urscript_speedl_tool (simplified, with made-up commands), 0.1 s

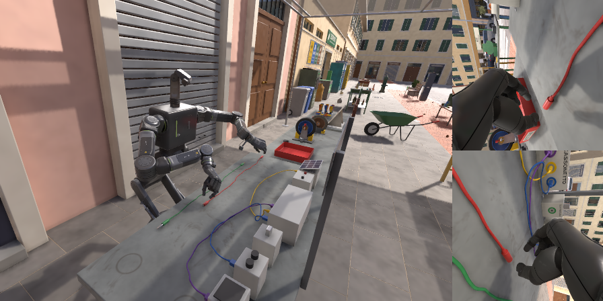R -56 602 895, -35 73 -58, 86 0 -51, 13, tips 15 27 124, 16 65 125, 7 44 73, -10 41 66, -21 39 59. L 295 601 1481, 35 73 59, -86 0 51, 14, tips 15 -26 124, 16 -67 125, 6 -44 74, -10 -40 66, -21 -39 59. Base. Camera 653, 2 38 93, 100 -5 0

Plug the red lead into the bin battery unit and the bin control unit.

right: speedl(in_tool([0.050, -0.005, 0.082, 0.00, 0.00, 0.00]), a=5)
right: rq_move(238)
right: set_thumb([0.006, 0.054, -0.013])
right: set_index([0.008, -0.057, -0.015])
right: set_middle([0.004, 0.000, -0.013])
right: set_ring([0.000, 0.000, -0.011])
right: set_little([0.003, 0.000, -0.012])
left: speedl(in_tool([0.062, -0.004, 0.078, 0.01, 0.00, 0.05]), a=5)
left: rq_move(234)
left: set_thumb([0.006, -0.052, -0.013])
left: set_index([0.006, 0.060, -0.013])
left: set_middle([0.000, 0.000, 0.000])
left: set_ring([0.000, 0.000, 0.000])
left: set_little([-0.001, 0.000, -0.010])
set_base([0.000, 0.000, 0.00])
